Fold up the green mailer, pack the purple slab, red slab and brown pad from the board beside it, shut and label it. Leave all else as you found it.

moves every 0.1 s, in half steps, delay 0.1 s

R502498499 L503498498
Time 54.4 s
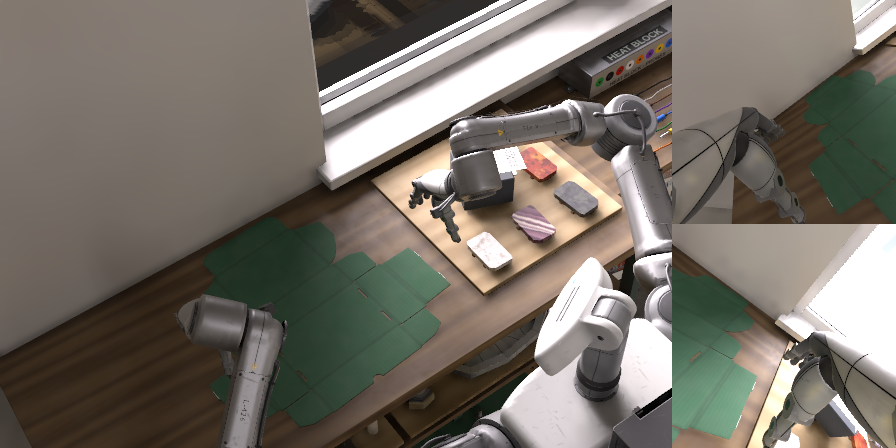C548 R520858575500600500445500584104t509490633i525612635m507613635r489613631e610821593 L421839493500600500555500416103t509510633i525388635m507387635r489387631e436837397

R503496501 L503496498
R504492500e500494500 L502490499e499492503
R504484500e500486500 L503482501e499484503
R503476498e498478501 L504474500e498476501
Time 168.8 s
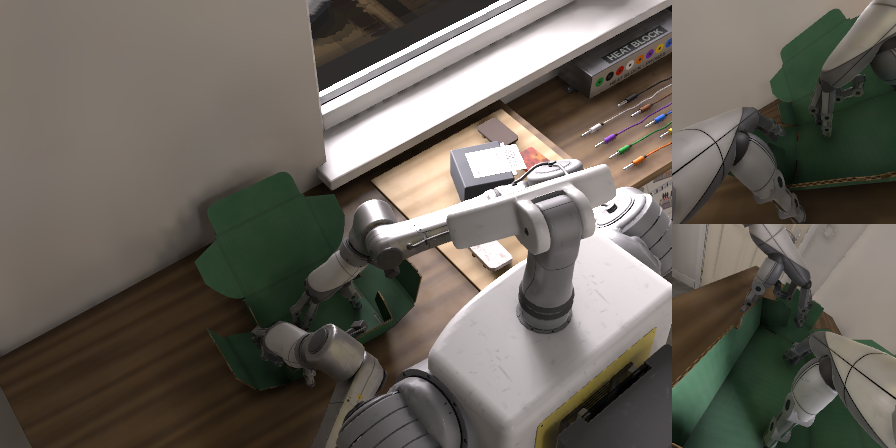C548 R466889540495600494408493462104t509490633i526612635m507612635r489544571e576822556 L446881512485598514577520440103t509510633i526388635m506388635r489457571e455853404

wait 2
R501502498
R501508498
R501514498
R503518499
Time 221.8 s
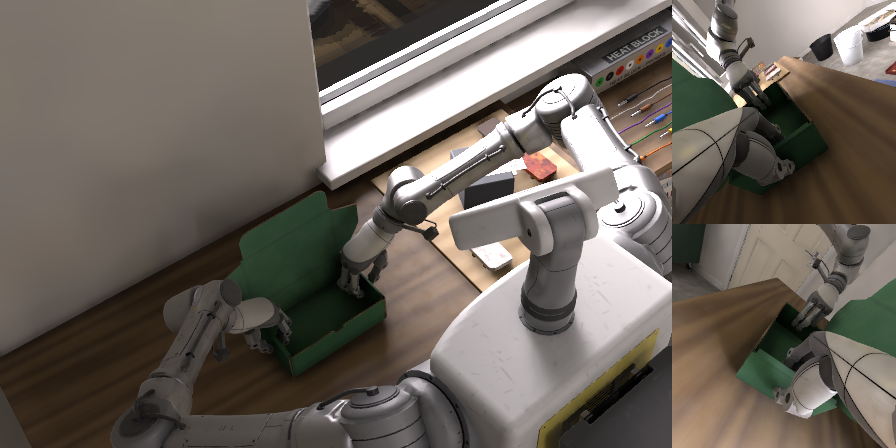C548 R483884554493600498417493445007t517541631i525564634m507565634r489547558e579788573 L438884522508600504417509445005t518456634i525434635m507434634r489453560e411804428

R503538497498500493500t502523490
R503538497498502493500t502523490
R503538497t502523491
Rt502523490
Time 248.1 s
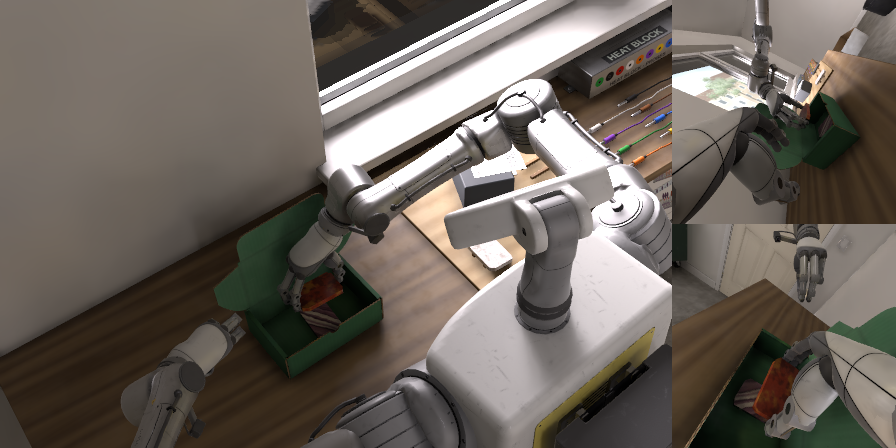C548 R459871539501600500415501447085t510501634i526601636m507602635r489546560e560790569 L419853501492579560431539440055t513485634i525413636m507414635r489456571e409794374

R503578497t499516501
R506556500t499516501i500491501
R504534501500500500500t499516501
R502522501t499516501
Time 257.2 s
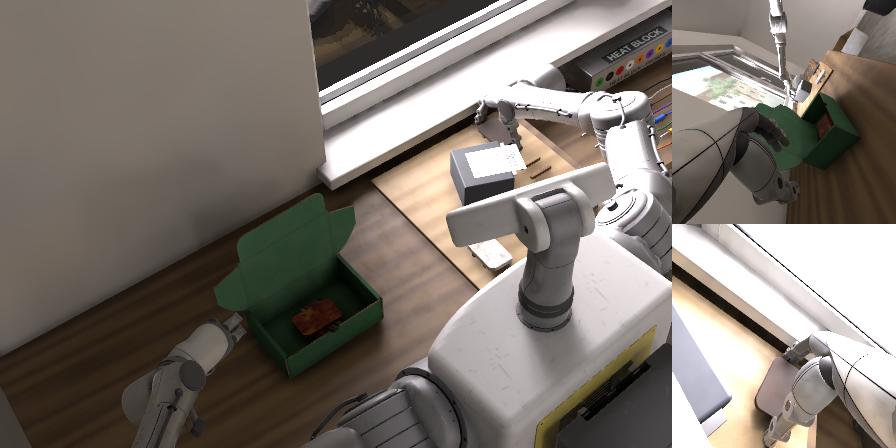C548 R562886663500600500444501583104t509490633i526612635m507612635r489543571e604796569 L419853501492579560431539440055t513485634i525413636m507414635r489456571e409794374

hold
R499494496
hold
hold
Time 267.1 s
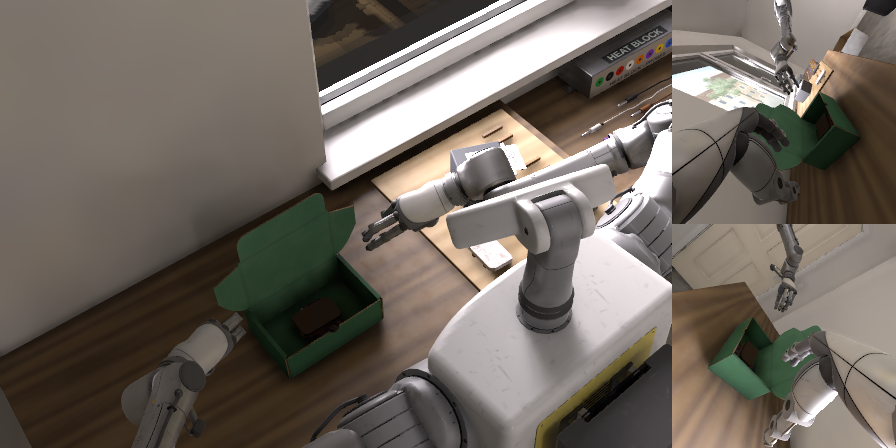C548 R504853565448582524420463452100t509493634i526609636m507610635r489544571e633794559 L419853501492579560431539440055t513485634i525413636m507414635r489456571e409794374

R525498513
R503502503
R498502499502500501500
hold
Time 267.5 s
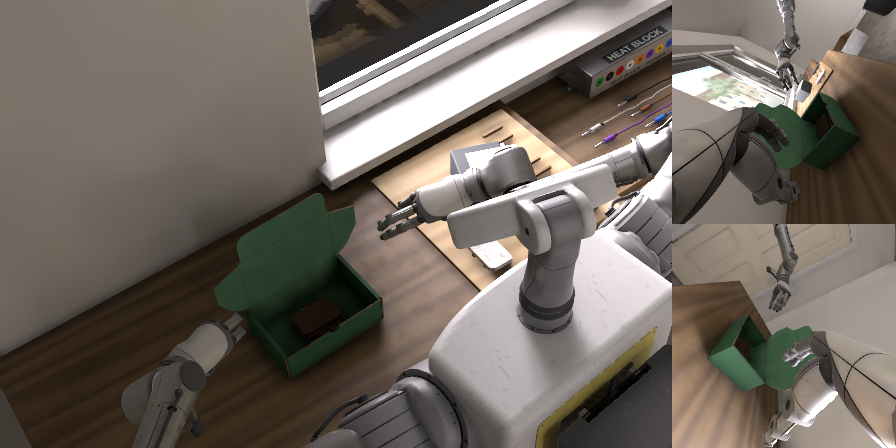C548 R507853567445579526421461452100t509493634i526609636m507610635r489544571e636795557 L419853502492579560431539440055t513485634i525413636m507414635r489456571e409794374

R503498497
hold
hold
hold
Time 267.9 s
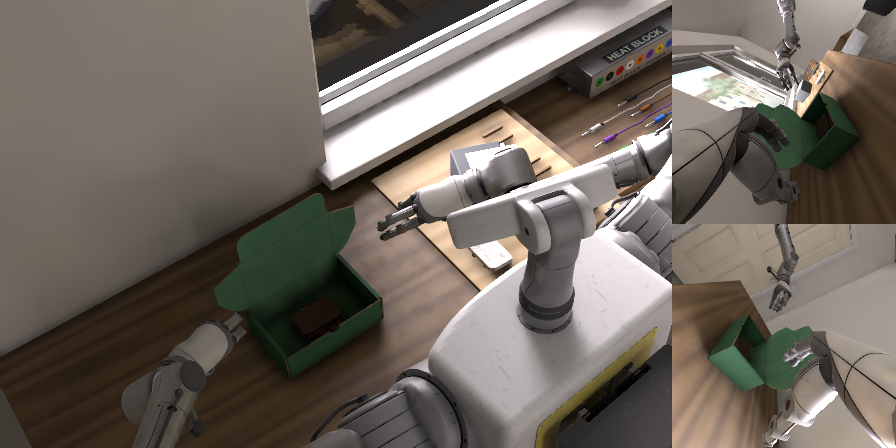C548 R507853566445579526421461452100t509493634i526609636m507610635r489544571e636795557 L419853501492579560431539440055t513485634i525413636m507414635r489456571e409794374

R499500497
hold
hold
hold
R492496499501486503500t500502500i500497500m500497500 L500496506502514501500
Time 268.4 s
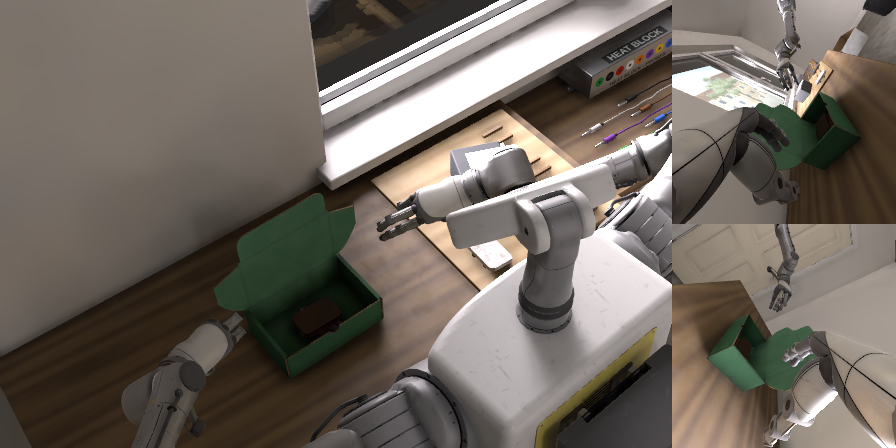C548 R507853566445579526421461452100t509493634i526609636m507610635r489544571e636795557 L419853501492579560431539440055t513485634i525413636m507414635r489456571e409794374

R482494502501472504500t501506500i500494500m500494500 L498494516504528501500
R478492509502466505500t501509500i500491500m500491500 L496494522506534500500
R479492512502466505500t502510500i500490500m500490500 L496494522506534500500
R482490509502464505500t502510500i500490500m500489500 L500490519506534500500
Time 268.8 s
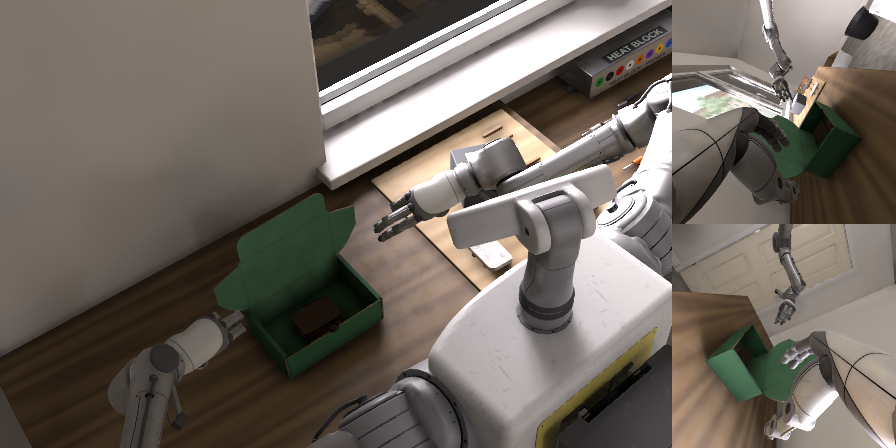C548 R502852567437577515435459436081t511502634i526599636m507600635r489544571e623778568 L419852506505577564419540458055t513485634i525413636m507414635r489456571e410804381

R483488505502464505500t502510500i500490500m500489500 L500488519506534500500e494520564
R483490507502464505500t502510500i500490500m500490500 L500490519504534499500
R479492505501464503500t500503500i500499500m500498500 L499492521504534501500
R476492507501464503500t500498500i500500499m500499500e419484518 L498492523506534502500
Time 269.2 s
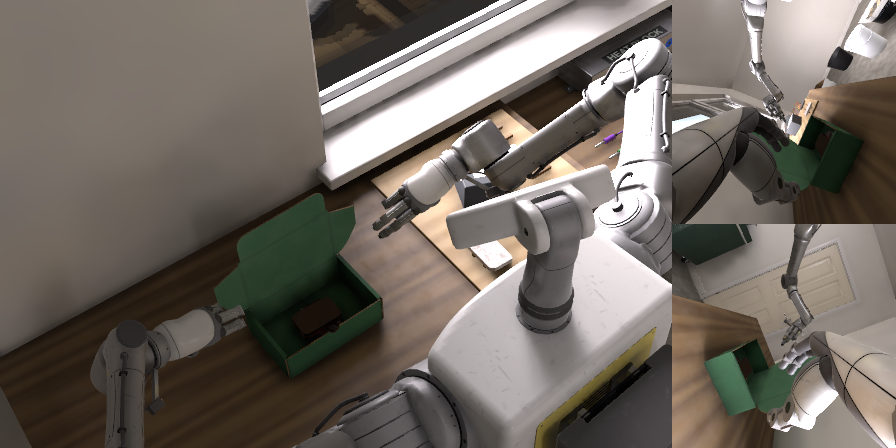C548 R498850568433574499456458421059t512513634i526588636m507589635r489544571e608771573 L419850510521574564411542481055t513485634i525413636m507414635r489456571e410808394

R476492507502466505500t500501500i500498500m500498500e421490514 L496492524506534502500
R473492510502466505500t500501500i500499500m500499500 L497492527504534501500
R468494514502466505500t500506499i500498500m500497499r500500499 L494492534504532501500
R452494528503472503500t500501500i500499500m500498500r500500501 L485494554504526501500
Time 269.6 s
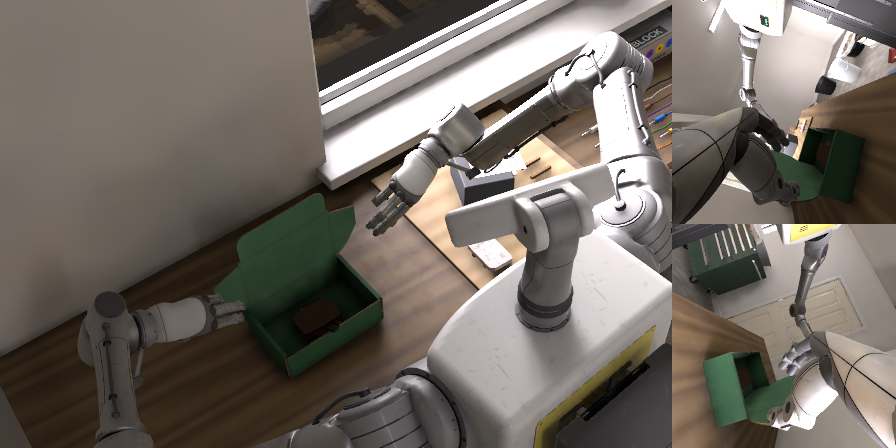C548 R492849570432571483479458412058t513514634i526588635m507587635r489544571e592770576 L419849516536572560409541505055t513485634i525413636m507414635r489456571e410808412

R440494538501482503500t500501500m500499500r500500501 L481496567502518501500
R457496527i500499500 L487496548
R484498509500498500500t500501500 L498496518499502502500
hold
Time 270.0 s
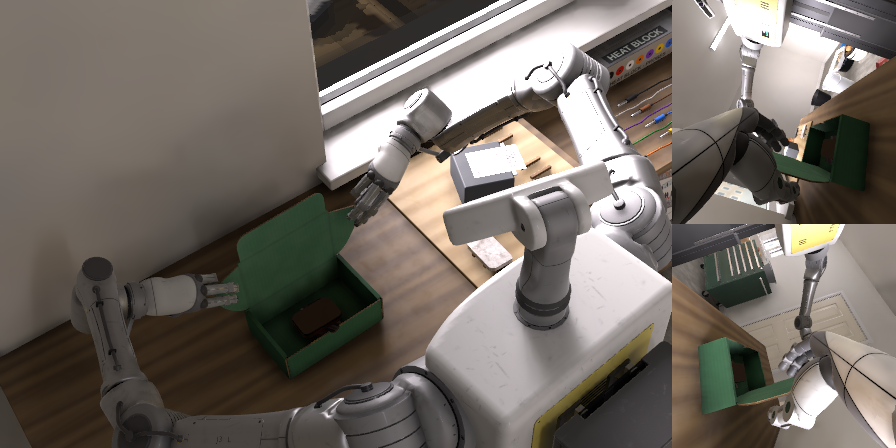C548 R483849576433571477487458410056t513515634i526586635m507586635r489544572e580773575 L416849526541571557410541514055t513485634i525413636m507414635r489456571e412806428

R505494493
hold
hold
R499502502 L499500502
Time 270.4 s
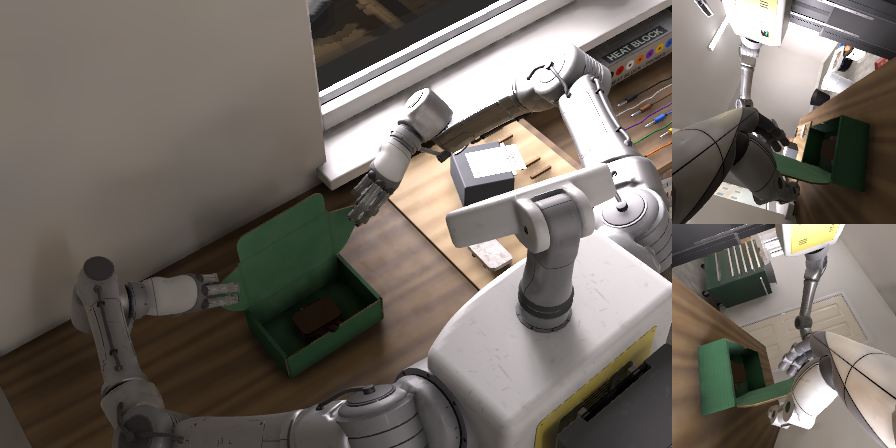C548 R483848575433571477487459410055t513515634i526586635m507586635r489544572e580773575 L416848525541571557410541513055t513485634i525413636m507414635r489456571e412806428

hold
L501498498
hold
R501498498
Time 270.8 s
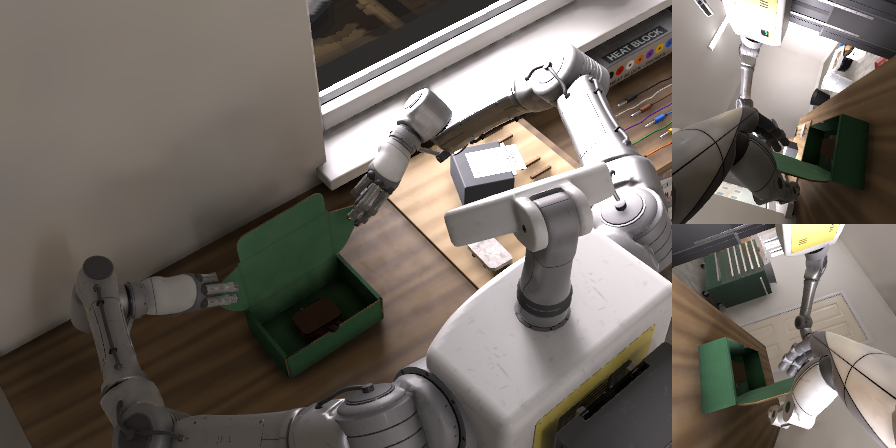C548 R483849575433571477487459410055t513515634i526586635m507586635r489544572e580774575 L416848526541571557410541513055t513485634i525413636m507414635r489456571e412806428

hold
R497498501502502501500 L500498506500502500500
R492496504502504501500 L497496520500504500500
R483494500502504501500 L505496529
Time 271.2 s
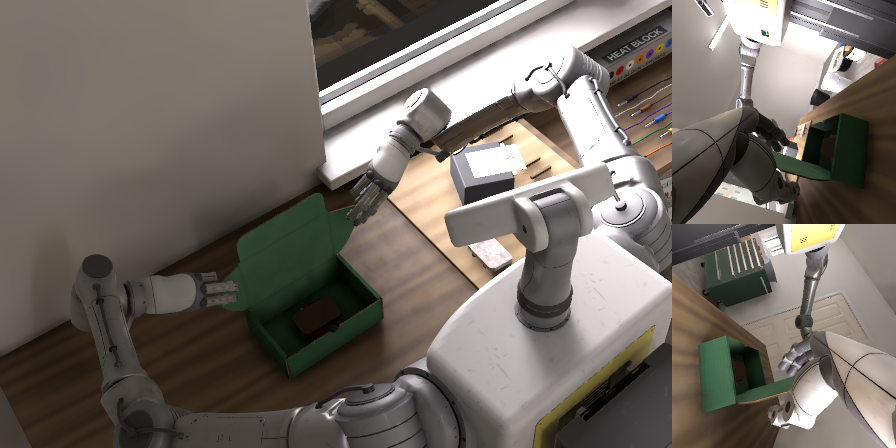C548 R482848576433571479485459410055t513515634i526586635m507586635r489544572e579774575 L415848528542571557410541515055t513485634i525413636m507414635r489456571e412805432

R471496486500506500500 L524498529500498500500
R465498473500506500500 L538500526500496500500e507506511
R463496468500506500500 L541498523500494500500e504506506
R469496472500512500500 L534496518500488500500
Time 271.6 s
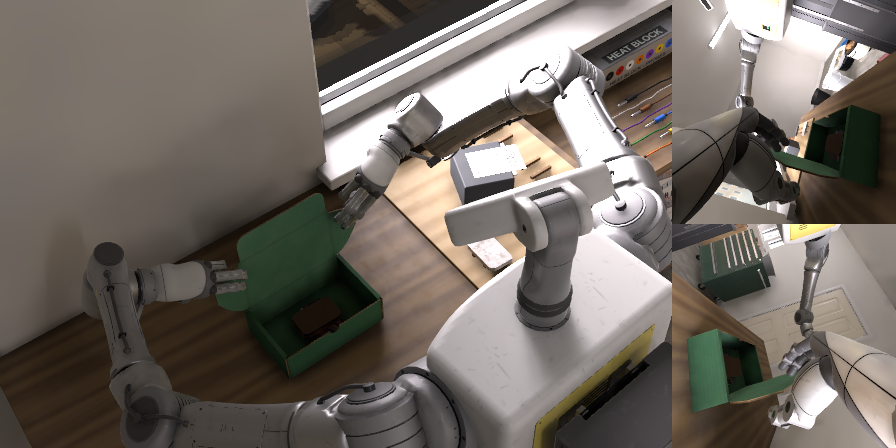C548 R475848572432571481482459410055t513515634i526586635m507586635r489544572e577774575 L421848534541571557410541513055t513485634i525413636m507414635r489456571e413806435

R486498480500522500500 L523498506502478501500
R499500485500528500500e537500503 L514498496502472501500
R502496488501530503500 L513498494502468501500
R502496488501532503500 L513498494500468500500
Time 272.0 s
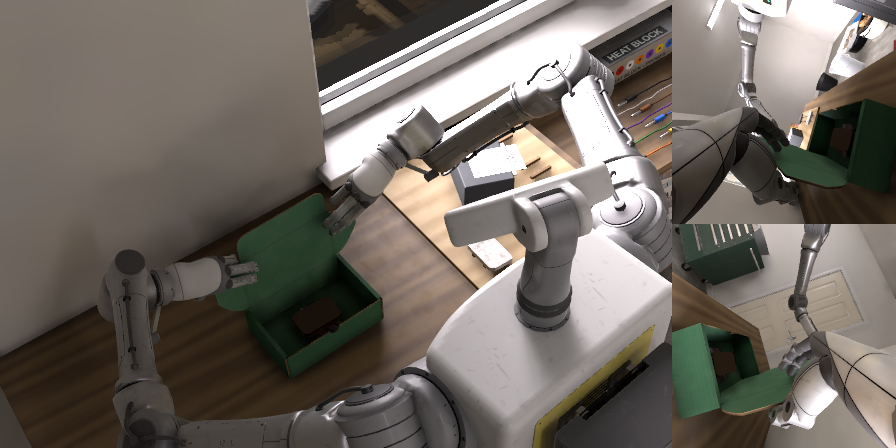C548 R473848570430571494466459415055t513515634i526586635m507586635r489544572e584774575 L424848536529571564409541496055t513485634i525413636m507414635r489456571e412810423

R502498488500532500500 L511498493500468500500
R503500486500530500500 L511498493503470499500
R503500486500530500500 L511498493503470499500e495502454
R503498486499530502500 L511498493502470501500
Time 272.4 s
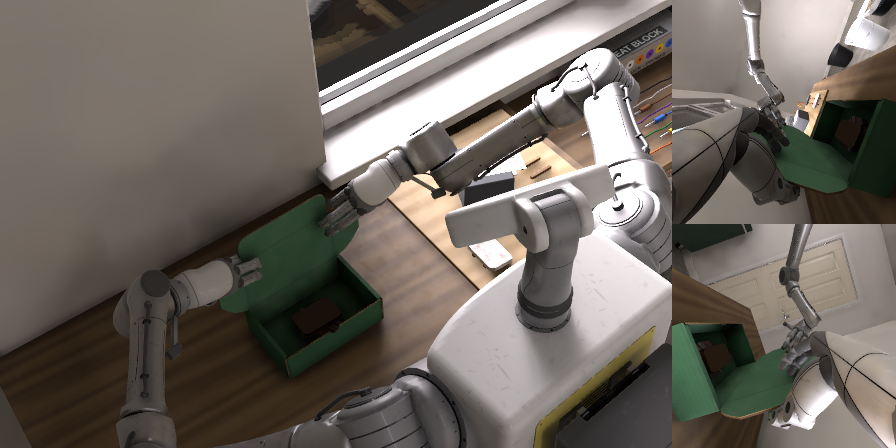C548 R473848568431571510448460425056t513514634i526586635m507587635r489544572e595780574 L426848535514571569412541476056t513485634i525413636m508413635r489456571e411811412

R503498486501528503500t500502500 L511498493500472500500m499500501
R503500484502528501500 L513500494500472500500m499501501
R502500484500530500500 L513500494500470500500t500496500i500502500m499501500
R502500484499530502500t500503500 L513500494502468501500t500492499i500504499m499504499r500500498
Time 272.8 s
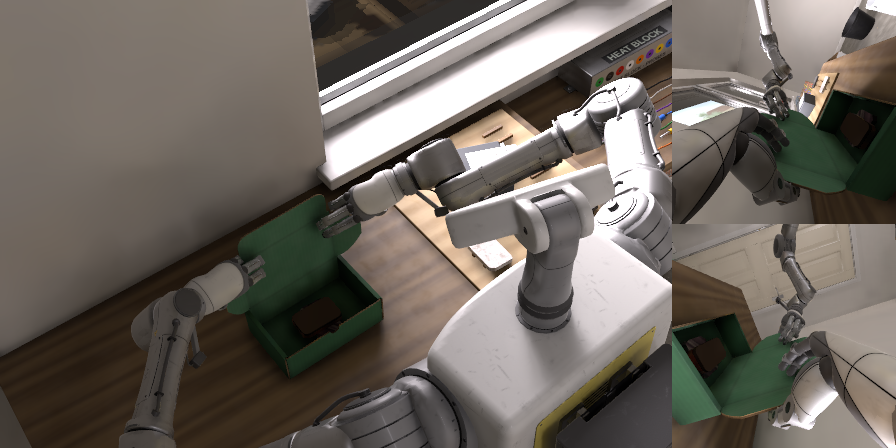C548 R473848566434572523434460437056t513514634i526586635m507586635r489544572e606796568 L427848534500572570419540458056t513485634i525414636m507413635r489456571e409808403

R500500487501528503500 L512500496502472501500t501490499i500504499r500500497
R500500489501526503500 L514498496502476501500t500494500i500502500r500500497e505508485
R498498487501528503500 L518498498502476501500t500497500i500501500m500503500r500500497e536570481
R497498484502528501500 L522498499503474499500t500499500r500500497
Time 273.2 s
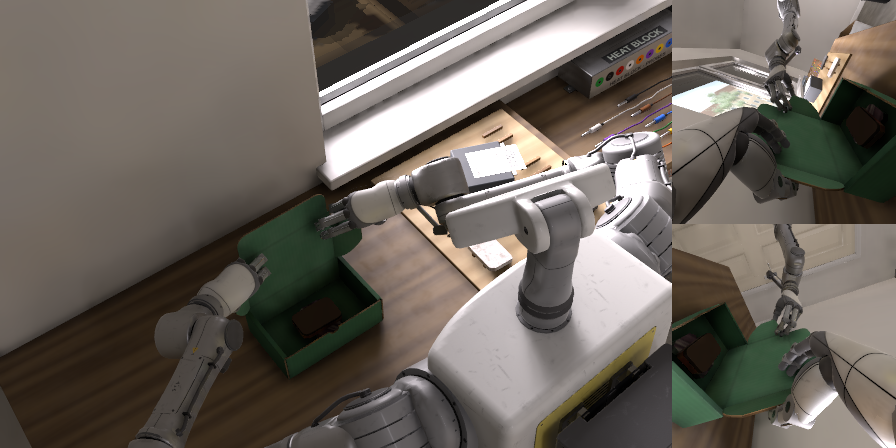C548 R473848564439571535423460450055t513515634i526586635m507586635r489544572e609817557 L430849533487571569427540445046t514480634i525417635m507417634r489456567e410810399

R495500483502528501500t500502500 L519498500502472501500t499505500i500497500m500496501r500500504
R493498485499528502500 L515498501500470500500t499506501m500496501
R490500481499532502500 L518500504500466500500t499505500
R486500478502532501500 L520500505499466502500t500502500m500499500
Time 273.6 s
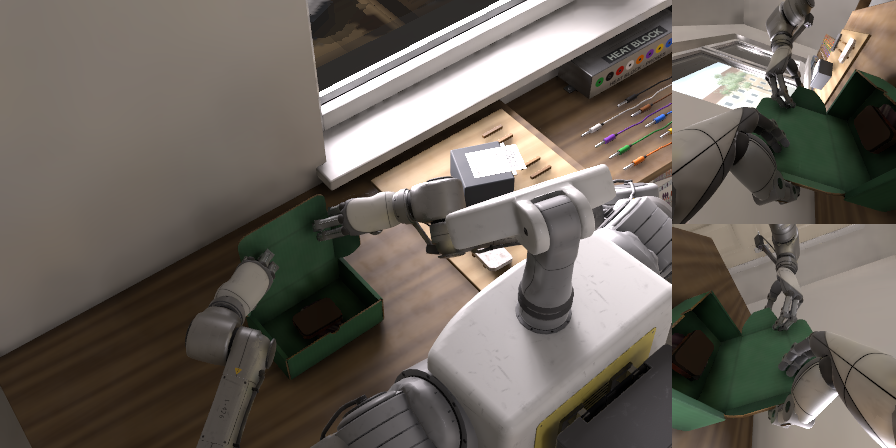C548 R472848562448571546415459467054t513516634i526586635m507585635r489544572e606834544 L433848534474571565440541432056t512487634i525415635m507415635r489456571e428834398

R491500484502524501500m500501501 L515502501499476502500
L504502499t500498500m500498500
Rm500501501 L500502500500496500500t500497500
Lt501496500
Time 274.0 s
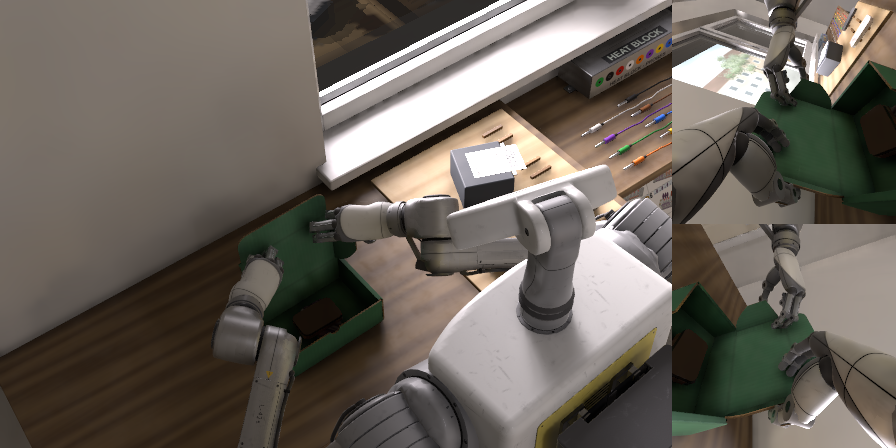C548 R471848560453571552412460475054t513515634i526586635m507585636r489544572e602841537 L434848534467571562447541426057t512488634i525414635m507414635r489456571e437842400

R501498498500498500500 L499500497500500500500
R504498501500486500500m500502500 L495500496500512500500t501496500
R508498507500476500500 L489500494500526500500
R511498512500470500500m500500499 L486500493500532500500t501496500
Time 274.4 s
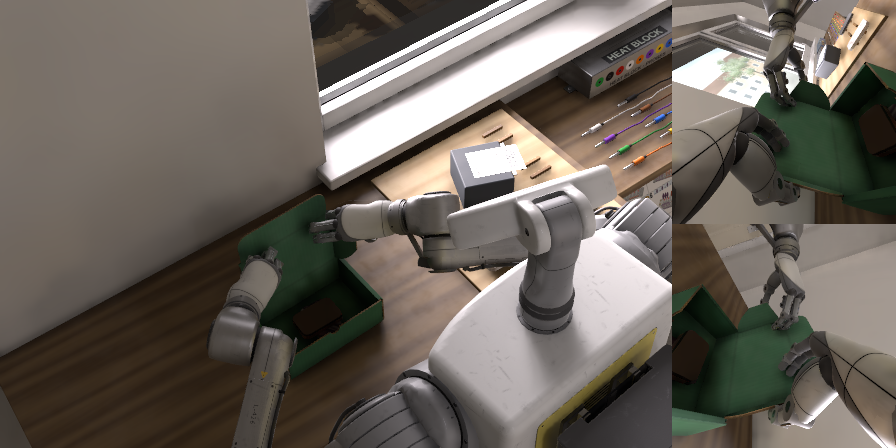C548 R472848561448571548414460467055t513515634i526586635m507587636r489544572e605836543 L434848534473571565441541431056t513486634i525414635m507413635r489456571e430836398

R511498512500468500500 L486498493500532500500
R511498510498468499500m500499500 L487496493500532500500t501496500m500501500
R511498510498470499500 L487498493499530497500e401330529
R511496510499472502500 L475500493496524499500e434370532
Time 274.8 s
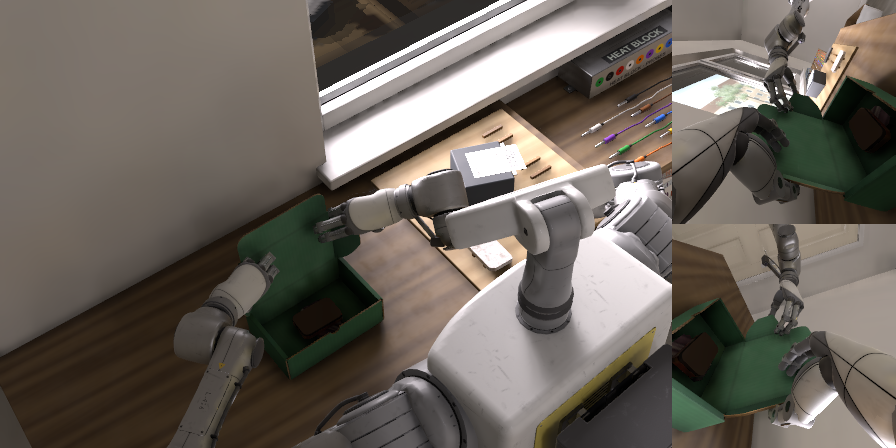C548 R473849563439571535424460449054t513516634i526586635m507586635r489544572e609818557 L432849533488571570426541446053t513483634i525414635m507414635r489456571e410808399

R507496509499474502500 L479496495497522501500t500499500e475446523
R506496506498474499500 L498490495500526500500t500501500e502508518
R506494506499472497500 L499488496501530498500t500502500e514534522
R505492510501468498500t500499500 L492490497499534497500t500502500
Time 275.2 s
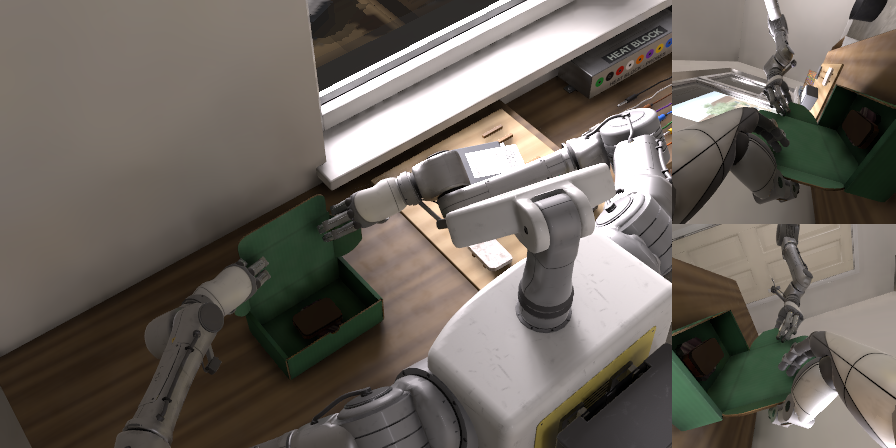C548 R474848564433571523435459436053t513517634i526586635m507586635r489544572e607797568 L428848532500571571418540459052t513483634i525414635m507414635r489456571e407804402

R505492515500466500500 L490492499499536497500
R507492517498466499500 L487492500498536499500
R508494513499464497500e418408522 L487494500498536499500
R509492512501464498500e426432512 L488490498498536499500
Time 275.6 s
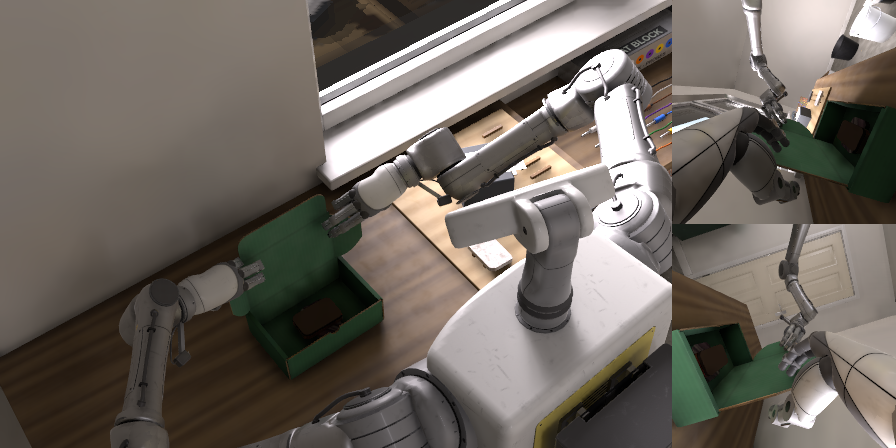C548 R475847567429570506453459422054t513516634i526586635m507586635r489544572e594774575 L426847532518571568411541482053t513484634i525414635m507414635r489456571e409808411

R522468516499478496500e464440506 L489464494499522497500
R538440524496496494500 L491428488495504496500
R546438525491514490500 L501420485490488492500
R545460522488526487500 L513436488486478486500e482464472
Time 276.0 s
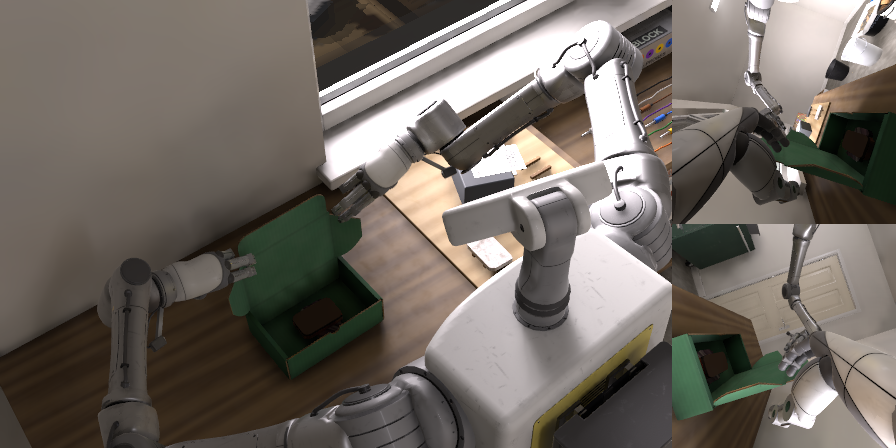C548 R482838572432573500455458421054t513516634i526586635m507586635r489544572e596761575 L425835531525572565411543486053t513484634i525414635m507414635r489456571e407802412

R537482521486530485500 L520456492484472484500
R530494523484532484500 L519466494484472484500
R529498521484532484500 L518472496485472482500
R531498520486532485500 L521472495485472482500
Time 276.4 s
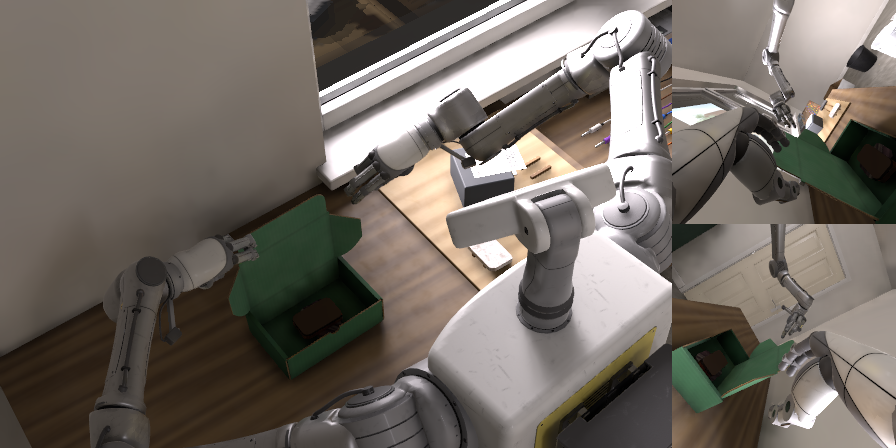C548 R489836577441581506434457439054t513516634i526586635m507586635r489544572e605758574 L428828529521577560422550463053t513484634i525414635m507414635r489456571e404795405

R529496519486532485500 L524474493485472482500
R528498518486532485500 L524474493484470484500
R520502516486532485500 L523476495484470484500e484428492
R514504515486532485500 L520476497484472484500e484416497
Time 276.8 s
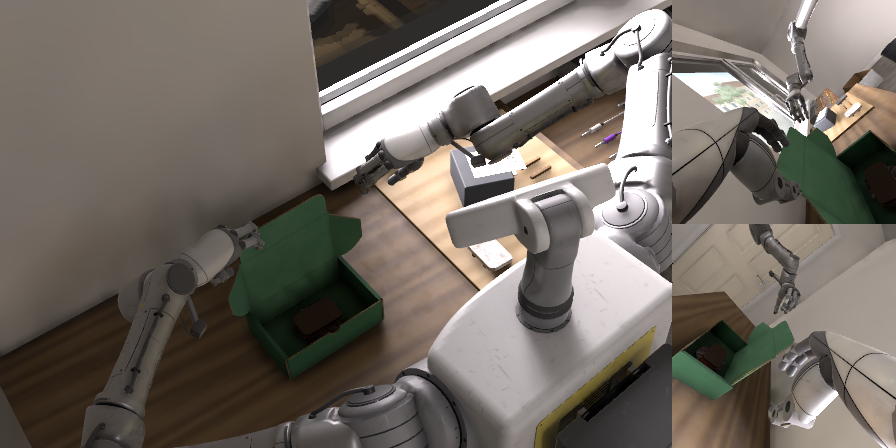C548 R495836581453588510417460460054t513516634i526586635m507586635r489544572e613758572 L433823528518581555439553442053t513484634i525414635m507414635r489456571e401783401

R506506513488528487500 L518482498488476485500e488418504
R500504506491522490500 L513484498491482488500
R495506502494518492500 L505490498493484491500e497456508
R495506502494516492500 L510488497491486490500e500498500
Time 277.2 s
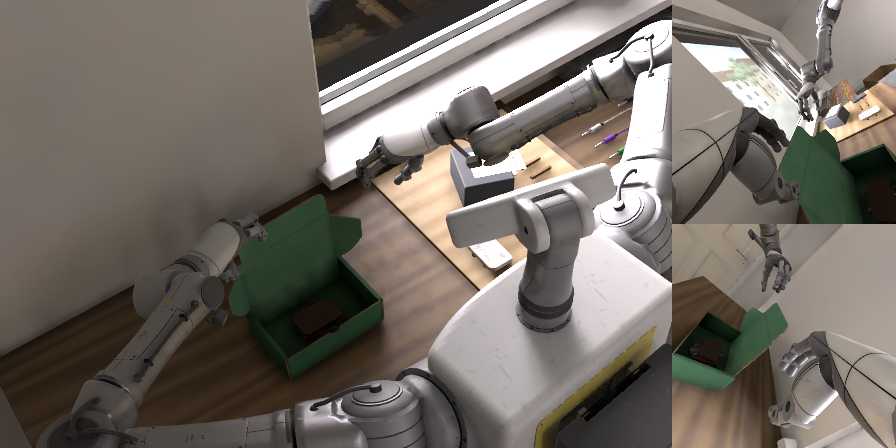C548 R495838584462592510409465479054t513516634i526586635m507586635r489544572e616764571 L435820528517584551453553429053t513484634i525414635m507414635r489456571e399767402

R488510504491522490500 L522486497489482488500e506566489
R479514505488528487500 L523484502486476485500e511600487
R473520505486532485500 L515486505487470483500
R468520506486532485500 L511486510485470482500
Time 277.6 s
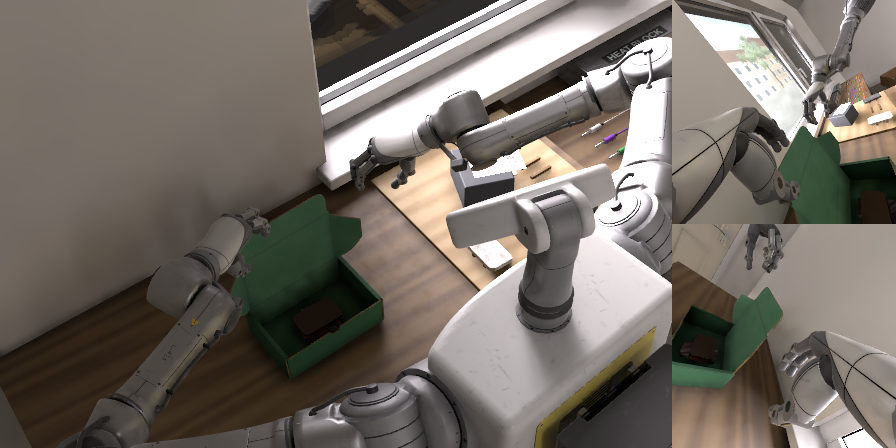C548 R492841585473596508404473499054t513516634i526586635m507586635r489544572e613773572 L439817528519587546470549418053t513484634i525414635m507414635r489456571e401783400

R466522505486532486500 L511488512485470482500
R469520504488532487500 L510490514485470482500
R480514502493522491500 L509492516486470485500
L508492520486470485500
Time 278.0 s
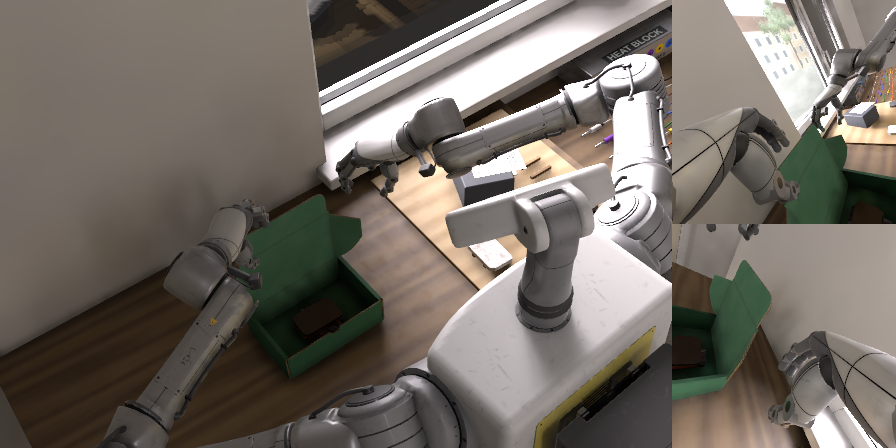C548 R486846586483599504404483521054t513516634i526586635m507586635r489544572e605781573 L440816532521589540495542409053t513484634i525414635m507414635r489456571e404794404

L507496522484472484500
L506498525484472484500
L503500527484472484500
L503500529484472484500
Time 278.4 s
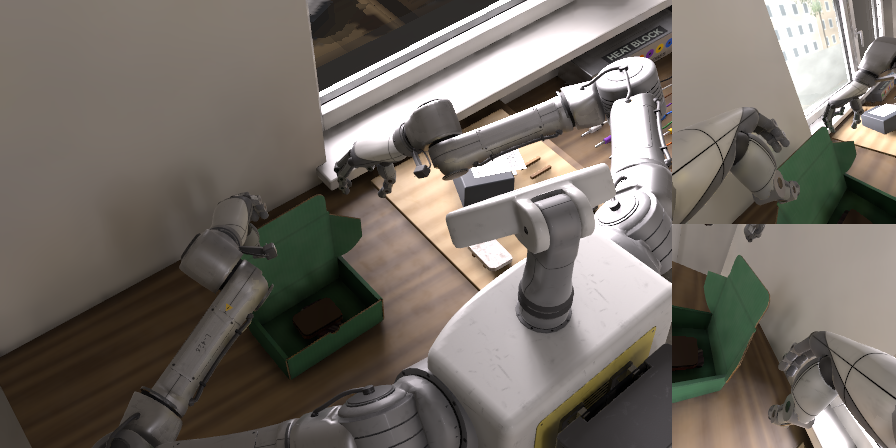C548 R486846586483598504404483522054t513516634i526586635m507586635r489544572e605781572 L441816537524591534519530407053t513484634i525414635m507414635r489456571e406799414

L501502528484472484500
L503502529484472484500
L503502529484472484500
L503500529484472484500
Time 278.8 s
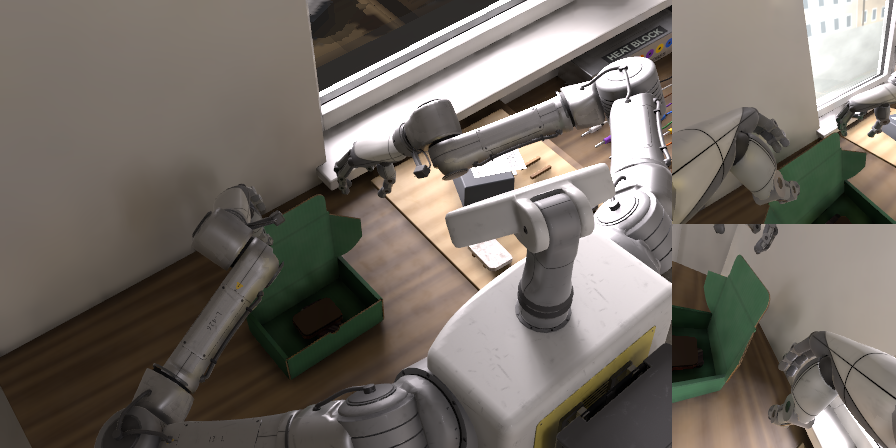C548 R486846586483598504404483521054t513516634i526586635m507586635r489544572e605781572 L442816543529591529541515410053t513484634i525414635m507414635r489456571e408800424

L501500528484470484500
L500502525484472484500
L501502515491482490500
L501498504
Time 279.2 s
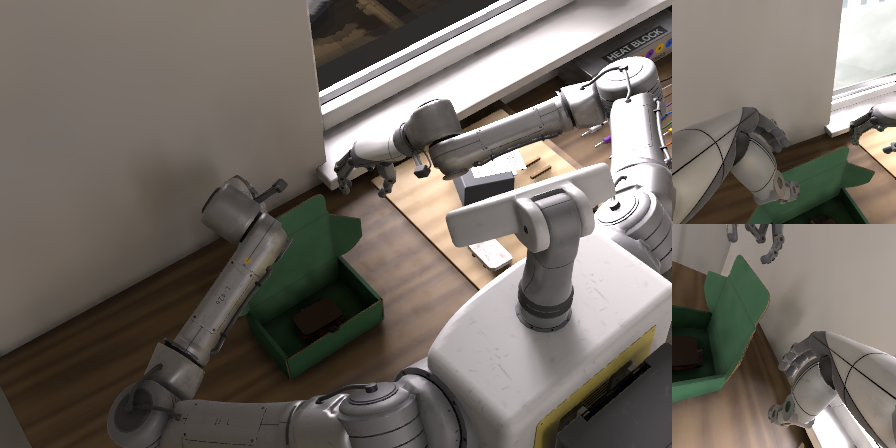C548 R486846586483598504404483521054t513516634i526586635m507586635r489544572e605781572 L442817549534590525558501418053t513484634i525414635m507414635r489456571e411800434

hold
hold
hold
hold
R501496496
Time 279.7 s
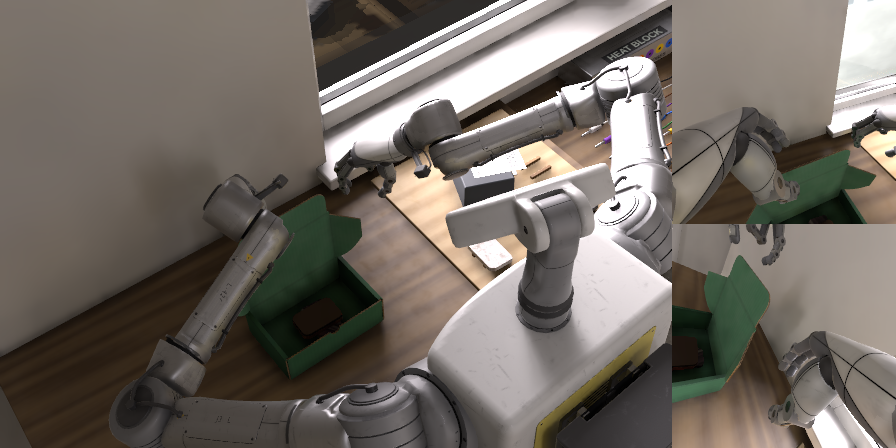C548 R486846586483598504404483521054t513516634i526586635m507586635r489544572e605781572 L442817549534590526558501418053t513484634i525414635m507414635r489456571e411800434

L501498496
hold
hold
hold
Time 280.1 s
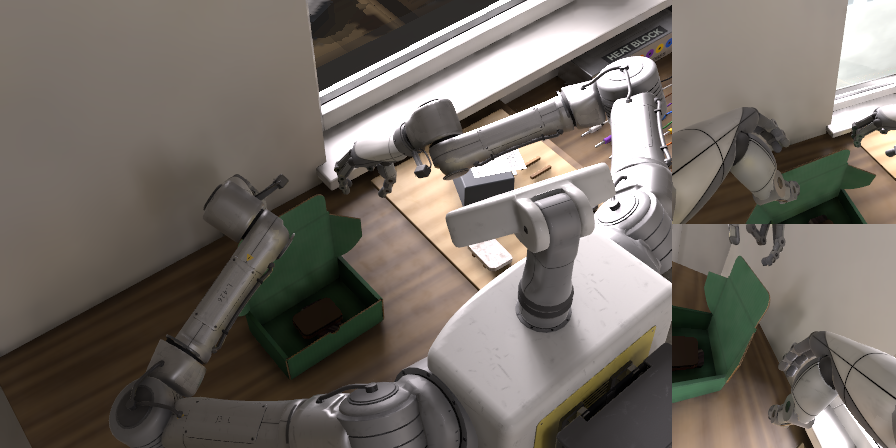C548 R486846586483598504404483521054t513516634i526586635m507586635r489544572e606781572 L442817548534590526558501418053t513484634i525414635m507414635r489456571e411800434

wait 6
L502524494
L503548492501500503500
L502554494
L501544496e507522492
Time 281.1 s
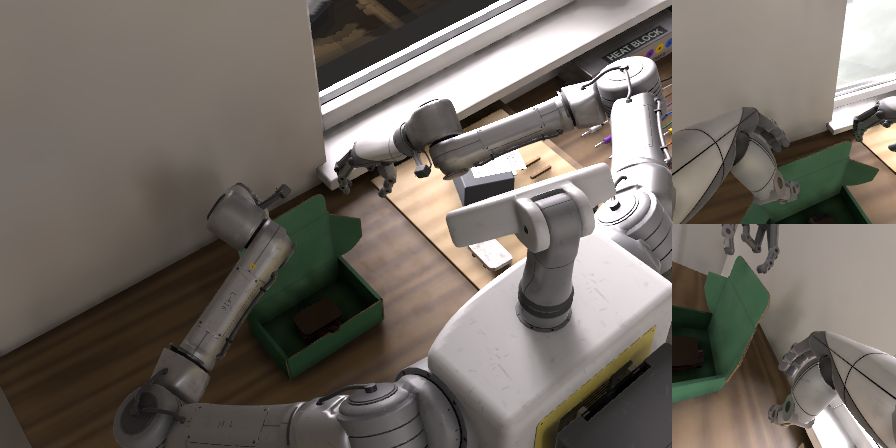C548 R486846586483598504404483521054t513516634i526586635m507586635r489544572e605781572 L442825548533591526558502418053t513484634i525414635m507414635r489456571e412805432

L501526498
hold
hold
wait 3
Lt500498500i500502500m500502500
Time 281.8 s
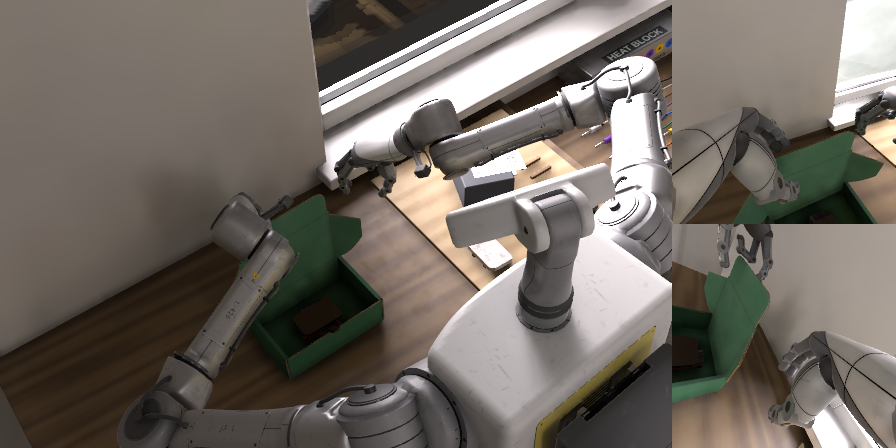C548 R486846586483598504404483521054t513516634i526586635m507586635r489544572e606781572 L442828548533591526558502418053t513484634i525414635m507414635r489456571e412806431

Lt501495500i500505500m500505500
hold
Lt501496500i500504500m500505500
Lt501496500i500504500m500505500
Li500504500m500505500
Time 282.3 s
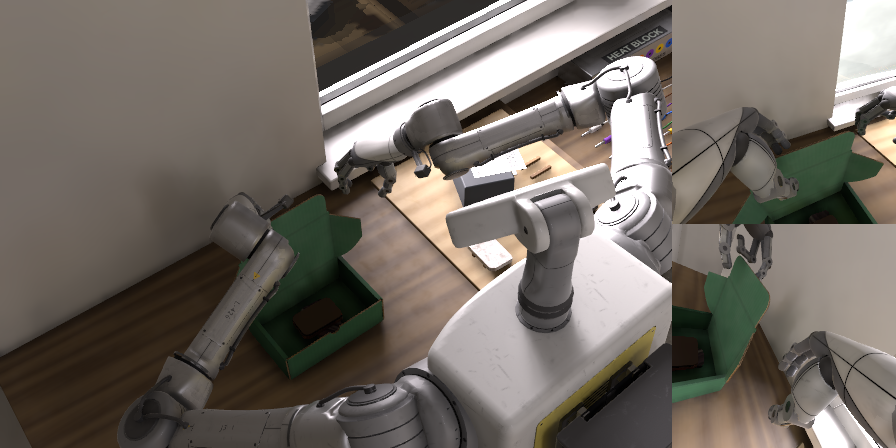C548 R486846586483598504404483521054t513516634i526586635m507586635r489544572e606781572 L442828548533591526558502418042t514479634i525420635m507420635r489456571e413806431

Lt501497500i500504500m500505500
Lt500497500i500504500m500505500
Lt501497500i500504500m500505500
Lt501497500i500504500m500505500
